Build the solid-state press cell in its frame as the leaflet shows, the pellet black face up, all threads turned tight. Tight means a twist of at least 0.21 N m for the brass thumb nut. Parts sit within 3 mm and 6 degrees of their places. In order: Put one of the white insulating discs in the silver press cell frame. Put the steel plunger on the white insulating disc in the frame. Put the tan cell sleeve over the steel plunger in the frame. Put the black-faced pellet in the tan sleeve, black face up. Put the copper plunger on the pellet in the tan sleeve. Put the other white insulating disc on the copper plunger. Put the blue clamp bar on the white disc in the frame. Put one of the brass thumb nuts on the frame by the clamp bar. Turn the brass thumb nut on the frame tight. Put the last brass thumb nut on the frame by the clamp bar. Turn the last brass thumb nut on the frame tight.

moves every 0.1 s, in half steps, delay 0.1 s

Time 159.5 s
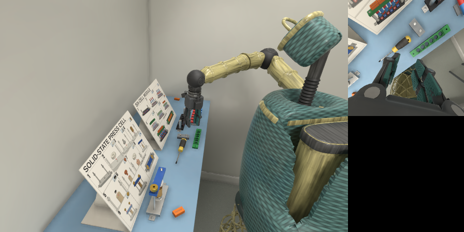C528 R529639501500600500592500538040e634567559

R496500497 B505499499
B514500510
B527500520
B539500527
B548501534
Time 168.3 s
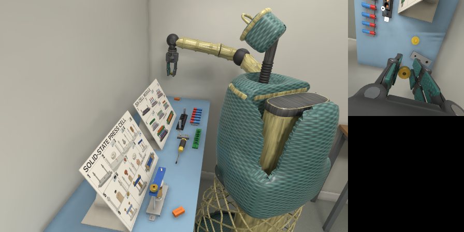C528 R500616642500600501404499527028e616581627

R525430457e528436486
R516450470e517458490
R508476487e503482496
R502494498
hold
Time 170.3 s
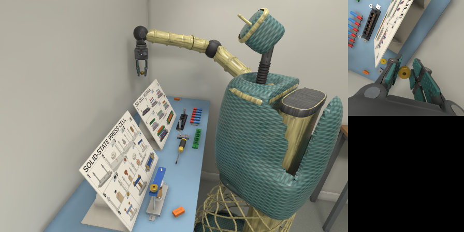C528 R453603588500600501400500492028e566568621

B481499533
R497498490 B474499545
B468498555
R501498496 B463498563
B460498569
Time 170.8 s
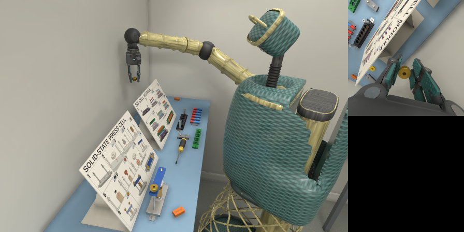C528 R444603553500600500403500475028e553568606

B458497572
R500498498 B457497575
B459497571
B461497567
B464498560
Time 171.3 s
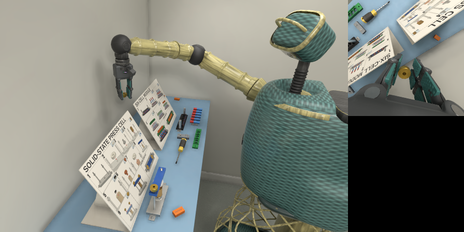C528 R444603492500600501414500450028e534568573

B470498551
B476499542
R499502504 B482499529
B490499516
R501498506
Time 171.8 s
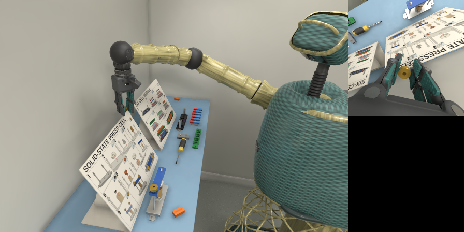C528 R453603457499600501423500437028e527568549

hold
hold
hold
hold
hold
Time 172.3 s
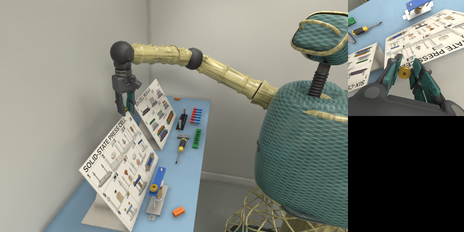C528 R453602457500600500423500436028e527568548

hold
R517506488500492500500 B500500500
R537514473500480500500
R555524461500460500500
R567532453500442500500
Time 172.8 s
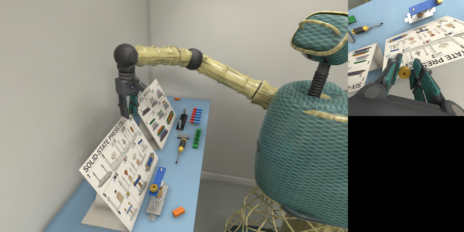C528 R458605453499600500430500428028e527569549

R569546453500428500500
R565558457500420498500
R557564460500416498500e484550498
R552566461500416500500e483552496
R550568461502416500500e483552490
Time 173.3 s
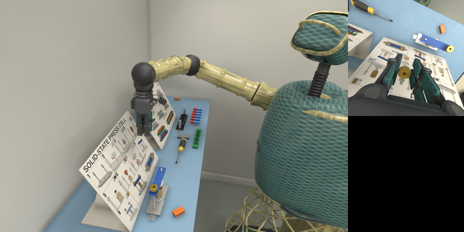C528 R475619441499600500496500400028e525577550

R547570460502418500500
R547572454500420498500
R544570448500424498500
R534560449500440500500
R524548455500456500500
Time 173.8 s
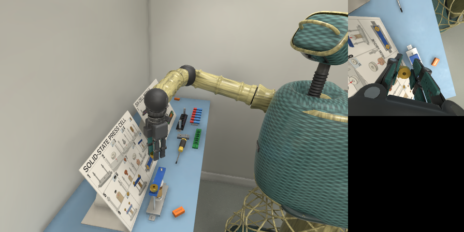C528 R488639429500600500565500424028e520590545

R514530466500474500500
R507516477500488500500
R502506488
R501502494
R499500496
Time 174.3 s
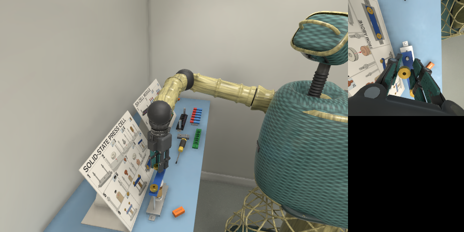C528 R490645422500600500577500436028e517595539

hold
hold
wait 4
R502500502
hold
R500500502
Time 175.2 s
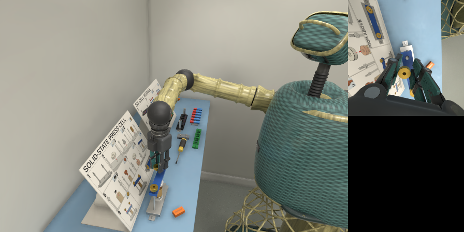C528 R490645422500600500577500436028e517595538

hold
hold
R512498513e504508516
R521500524498500502500
R519504526
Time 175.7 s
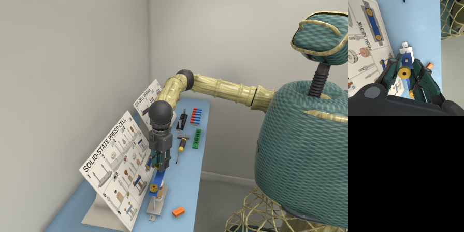C528 R492645424500600500577500436028e517595540

R515506520
R507508509
R502510502
R500508500
R500508500
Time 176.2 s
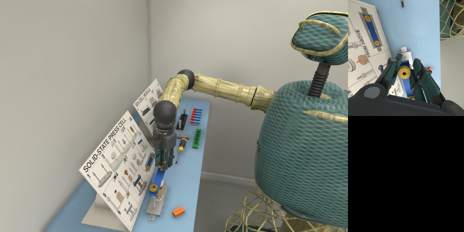C528 R495647427500600500577500436028e519597545

R500508500
R500508500
R500506500
hold
hold
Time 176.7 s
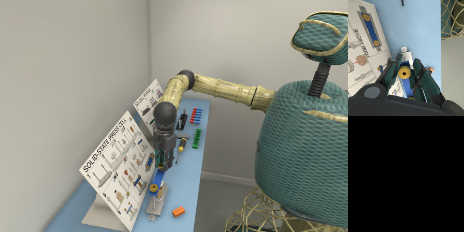C528 R495648427499600499577500436028e519597545

R504504498502534498500
R505500495500570498500e499490496
R507498493500582500500
R505498493500584498500e499488494
R503498492500584498500
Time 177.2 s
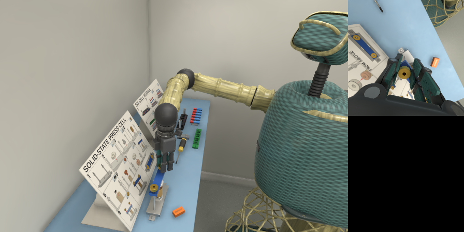C528 R496649426499600500538500408028e519595544

R503498492500584500500e499488492
R501498490500584500500e497494492
R499498490500584498500
R497498490498584500500
R497498490498582500500
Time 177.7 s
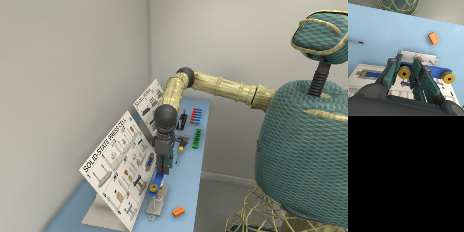C528 R496649423500600500461500408028e518593541

R495498493500582500500
R493498493500582500500e499492490
R493498493498582500500
R491498495498582500500
R489498495500582500500
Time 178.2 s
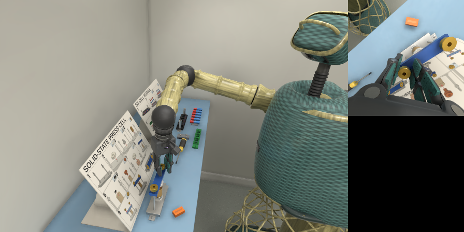C528 R494649421500600500407500462028e518589539

R490498497500582500500
R490498497500582500500e501486496
R490498499500578500500e501488496
R492498499500558500500e502490498
R494498499500538500500e502492502
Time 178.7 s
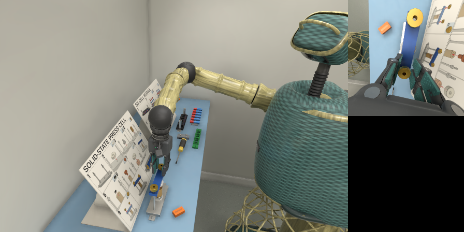C528 R491649421500600500407500536028e519584538

R494498501500530500500
R496498501500526500500
R496498501500526500500
R494498501500526500500
R496498501500526500500
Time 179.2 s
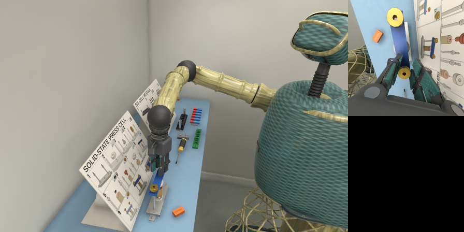C528 R490649422500600501420500561028e519582537

R496498501500526500500
R496498501498526500500
R494498501498528500500e500500502
R494498501500528500500
R494498501500526500500
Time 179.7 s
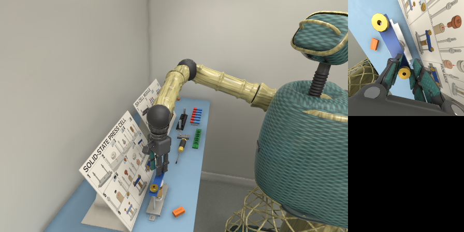C528 R490649422501600500439500579028e519581538

R496498501500526500500
R496498501500526500500
R496498502498526500500
R496498502498526502500
R496498502500526502500e502496504
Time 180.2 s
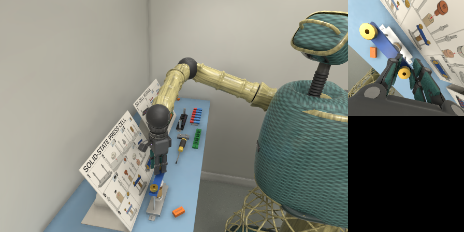C528 R489649423501600500461500592028e520579538

R496498502500532500500
R495498505500550500500
R495498507500566500500
R497498506500556500500
R497498504500538500500e502496504
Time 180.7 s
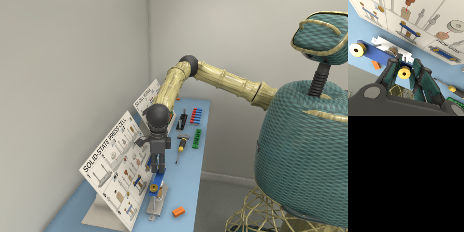C528 R489649425501600500505500600028e521576539

R497498504500530500500
R499498504500528502500
R499498504500528502500
R499498504500530500500
R499498506500550500500
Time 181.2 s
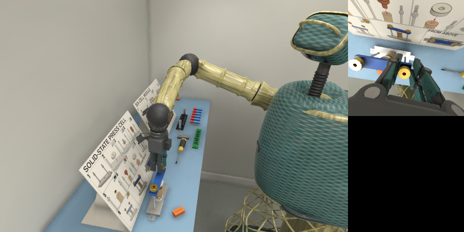C528 R489649426501600500533500594028e522574540

R501498508500570500500
R503496510500580500500e509480507
R505494507500582500500
R507492507500582500500
R507492505500578500500
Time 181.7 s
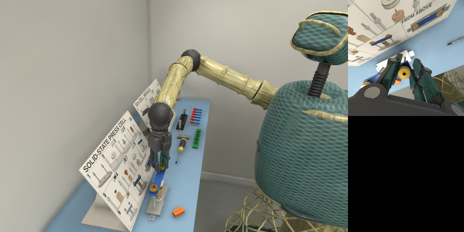C528 R491649427500600500585500552028e524569540

R504490503500548500500
R500490502500516500500
hold
hold
R498494502498496500512
R498496500498486500515
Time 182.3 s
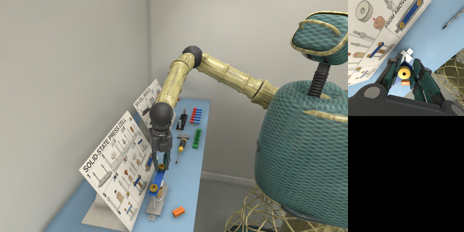C528 R492649428501600500597499525028e526564540

R496496497500452502500e492522501
R495500489502416502500
R496500486502400500500
R500498488500396500500
R505498491500396500500e490532501
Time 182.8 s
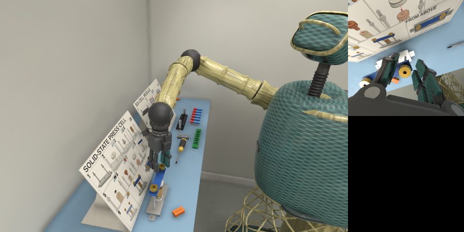C528 R490648426500600500569500572044e524569540

R505496493500394500500e490534501
R505498495500394500500
R506496497500394502500
R508498499500396502500e495526505
R506498499500398500500e495528507
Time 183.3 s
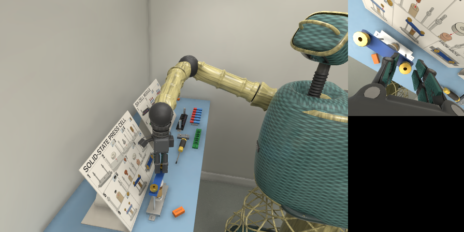C528 R492647425500600500477500597044e521577540

R502500500502398500500
R500500500502398500500
R502500498500398500500e494526503
R500500500500400500500
R498500500500400502500
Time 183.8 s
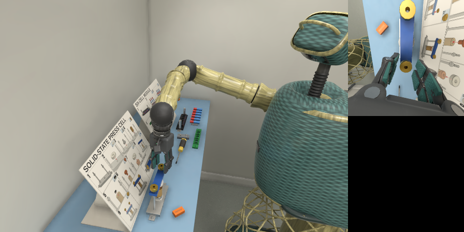C528 R493647424500600500406500535044e520584541

R500500500500398502500e496524502
R502500500500398500500
R500500500502400500500
R500500500502400500500e496520497
R502500498500398500500
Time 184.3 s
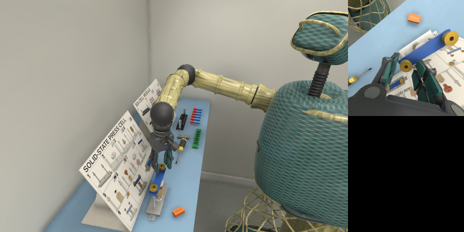C528 R492647425500600500417500444044e519589541

R500500500500400500500
R500500500500400502500
R502500498500400502500e498516502
R500500498500400500500
R500500500502398500500
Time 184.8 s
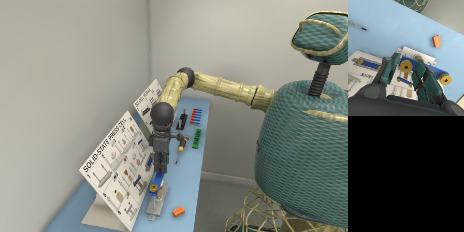C528 R492647424499600500499500400044e518594542

R500500500502398502500e498516500
R502500500500400502478
R500500500500430500500
R500498500500472500500
hold
